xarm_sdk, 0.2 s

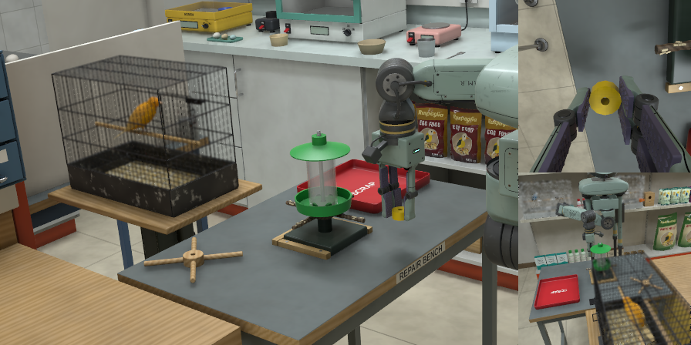R 580 -159 84, 0 0 -100, 100 -8 0, 30. Base. Camera -331 1054 701, 69 -65 -33, -71 -70 -9
arm.set_servo_cartesian([579.8, -158.7, 83.8, -180.0, 0.3, 85.2])
arm.set_gripper_position(210)
base.move(0.0, 0.0, 0.0)

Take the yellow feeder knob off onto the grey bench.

arm.set_servo_cartesian([576.9, -159.9, 36.8, -180.5, 0.1, 74.2])
arm.set_gripper_position(143)
base.move(-0.1, 0.0, 0.0)
